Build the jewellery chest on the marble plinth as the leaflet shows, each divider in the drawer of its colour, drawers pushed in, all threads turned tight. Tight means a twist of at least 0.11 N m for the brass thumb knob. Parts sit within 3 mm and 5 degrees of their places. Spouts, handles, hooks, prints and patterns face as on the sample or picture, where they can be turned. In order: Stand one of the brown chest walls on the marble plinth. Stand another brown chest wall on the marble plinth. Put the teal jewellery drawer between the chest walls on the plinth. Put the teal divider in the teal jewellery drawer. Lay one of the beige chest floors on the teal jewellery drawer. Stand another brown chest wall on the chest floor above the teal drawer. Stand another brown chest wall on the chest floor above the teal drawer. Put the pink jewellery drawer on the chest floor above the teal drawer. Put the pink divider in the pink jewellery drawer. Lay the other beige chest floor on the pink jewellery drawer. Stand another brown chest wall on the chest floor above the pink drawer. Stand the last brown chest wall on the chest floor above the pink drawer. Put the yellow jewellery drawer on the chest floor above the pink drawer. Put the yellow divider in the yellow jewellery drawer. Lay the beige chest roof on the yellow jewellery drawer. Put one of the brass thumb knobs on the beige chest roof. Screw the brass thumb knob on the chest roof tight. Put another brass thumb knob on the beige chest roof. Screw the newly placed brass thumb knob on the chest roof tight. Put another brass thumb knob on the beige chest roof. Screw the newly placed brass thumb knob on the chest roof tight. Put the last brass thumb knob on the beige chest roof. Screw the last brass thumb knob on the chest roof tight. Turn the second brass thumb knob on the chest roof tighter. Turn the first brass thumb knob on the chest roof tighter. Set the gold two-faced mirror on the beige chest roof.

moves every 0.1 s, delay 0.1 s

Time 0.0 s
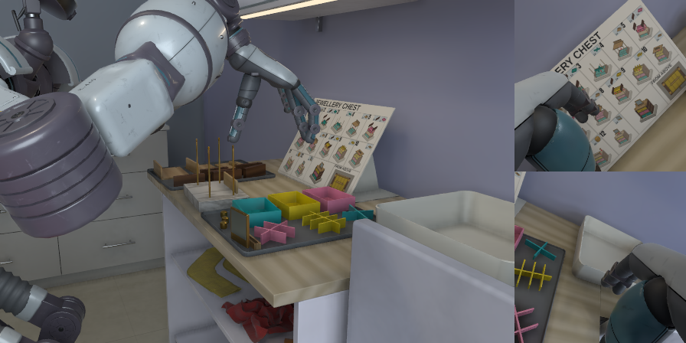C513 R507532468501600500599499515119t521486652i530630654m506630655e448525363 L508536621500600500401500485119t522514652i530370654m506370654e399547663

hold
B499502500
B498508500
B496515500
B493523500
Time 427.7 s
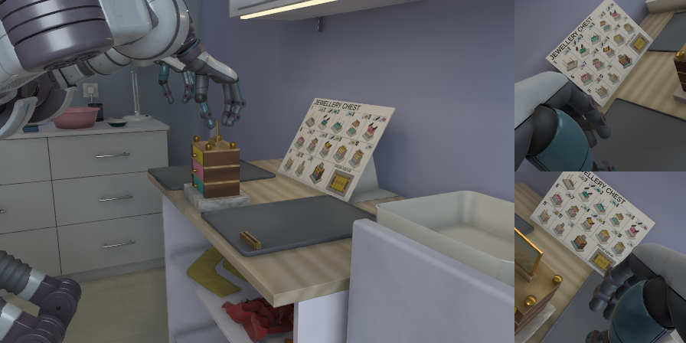C513 R478534527506600504581493558024t521536653i534580654m509580654e436488395 L432530649506600499401506508028t522466653i534417655m509418654e307519700

R505515474500496500500
R503508486
hold
hold
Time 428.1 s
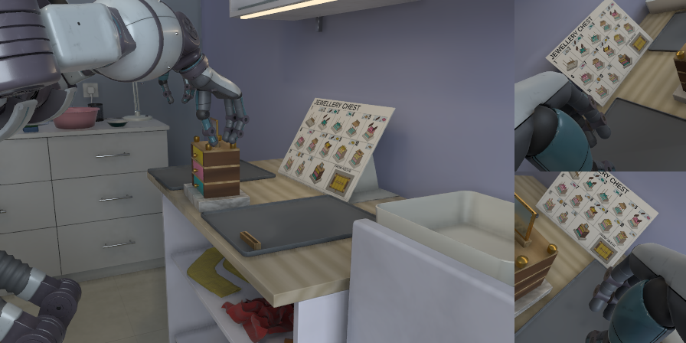C513 R480541515505600505578493563024t521536653i534580654m509580654e426496384 L432530650506600499401506508028t522466653i534417655m509418654e307519700

hold
hold
hold
hold
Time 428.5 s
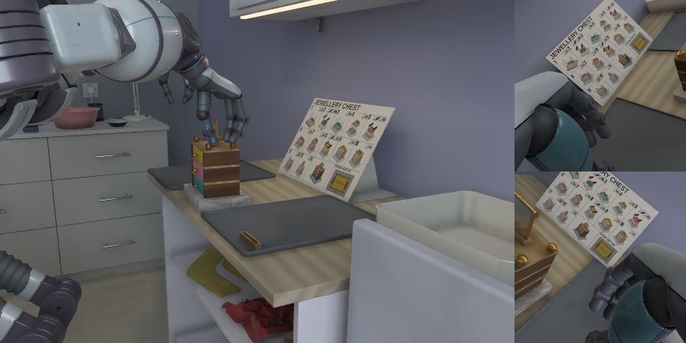C513 R480541515505600504578493562024t521536653i534580654m509580654e426496384 L432530650506600499401506508028t522466653i534417655m509418654e307519700

hold
hold
hold
hold
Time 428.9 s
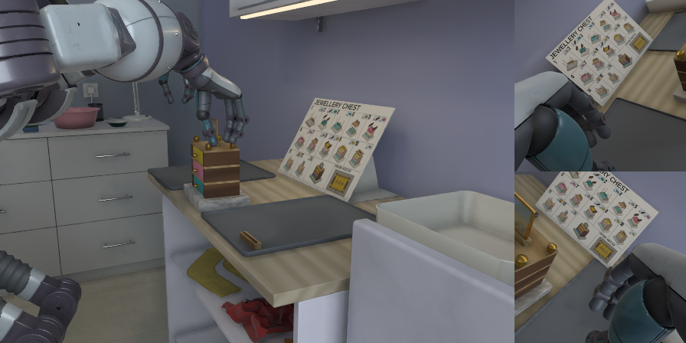C513 R480541515505600504578493562024t521536653i534580654m509580654e426496384 L432530650506600500400506508028t522466653i534417655m509418654e307519700

hold
hold
hold
hold
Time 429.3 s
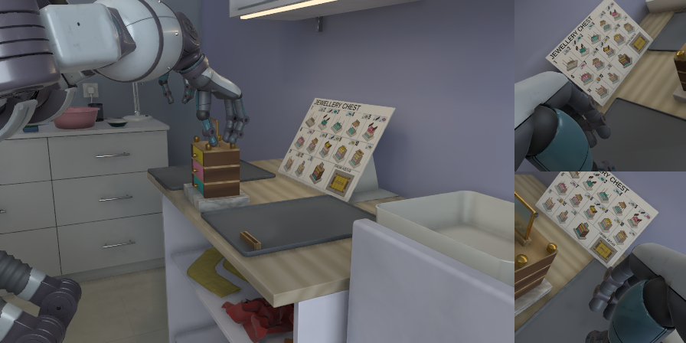C513 R480541515505600504578493562024t521536653i534580654m509580654e426496384 L432530650506600500400506508028t522466653i534417655m509418654e307519700

done
